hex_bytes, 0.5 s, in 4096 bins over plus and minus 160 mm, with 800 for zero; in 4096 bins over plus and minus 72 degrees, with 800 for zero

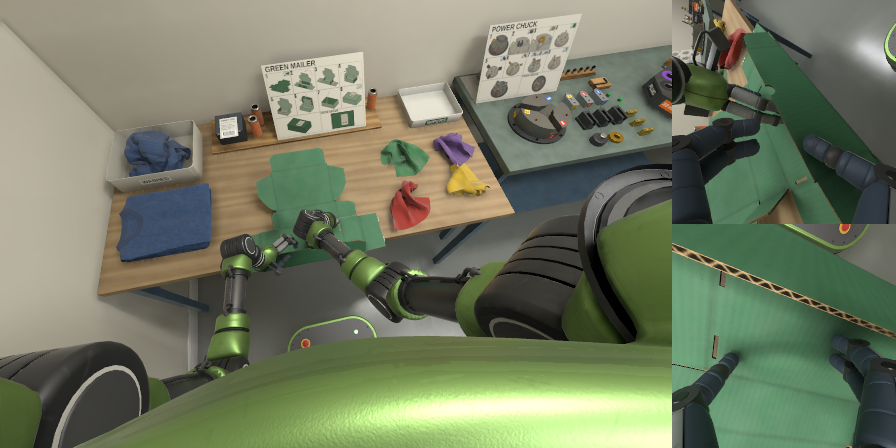R -53 968 409, -10 99 10, -80 -2 -61, 100, tips 0 -59 145, 12 58 146, -12 58 146. L -153 911 321, 66 61 44, -37 78 -51, 41, tips 0 27 127, 12 -31 131, -12 -31 131. Base. Camera 1787, 0 91 42, 100 0 0

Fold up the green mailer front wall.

800800800800800800368800800800800800800800800800A18A1678B7EF83E840A31800833812800800800800800800800800800
